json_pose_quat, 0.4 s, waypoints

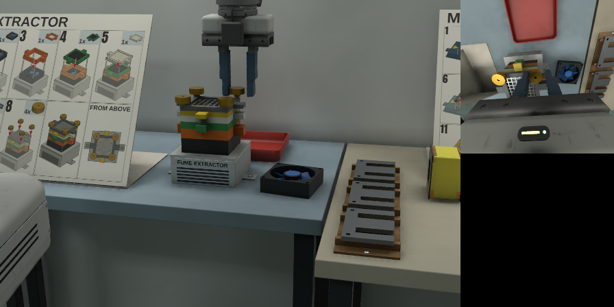R 446 -354 945, 1 0 -100, -21 -98 0, 31. Base. Camera -553 -398 1141, 95 6 -30, 6 -100 -1
{"arm": {"position": [0.446, -0.354, 0.945], "rotation": [0.001, 0.995, -0.103, 0.003], "gripper": 0.031}, "base": [0.000, 0.000, 0.000]}

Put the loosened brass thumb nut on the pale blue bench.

{"arm": {"position": [0.447, -0.350, 0.945], "rotation": [0.002, 0.995, -0.103, 0.001], "gripper": 0.000}}
